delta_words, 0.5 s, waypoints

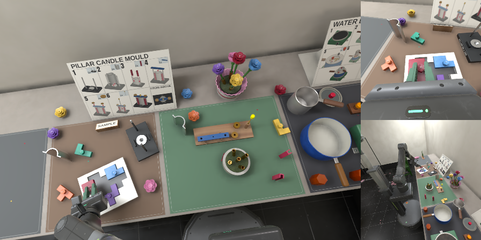R -377 881 65, -33 65 68, 90 -1 44, 17. Base. Camera 1775, -4 93 36, 100 4 0

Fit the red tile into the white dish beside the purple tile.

R left 15 down 15 tipaway 1 cw 1 tipleft 1 close 17 B500500500
